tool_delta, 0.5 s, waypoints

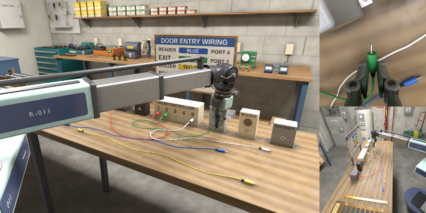R 247 408 882, -2 100 8, 62 8 -78, 12. Base. Camera 1345, 0 35 94, 100 1 0

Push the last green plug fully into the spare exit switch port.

R489481518493496462488 B500500500
